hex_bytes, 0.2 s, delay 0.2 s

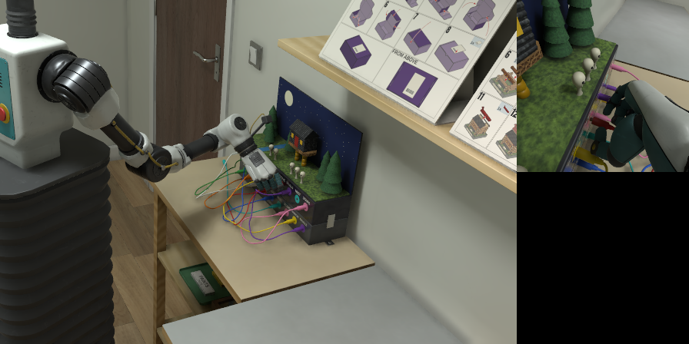R 132 964 1709, 41 88 22, 46 0 -89, 10, tips 17 30 106, 17 66 108, 7 43 74, -10 40 66, -22 39 60. Base. Camera 1067, 4 47 88, 100 -8 0

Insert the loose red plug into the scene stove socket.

8037FF806800800800F5E80783E8008137B97FE800800800800800800800800800800800800
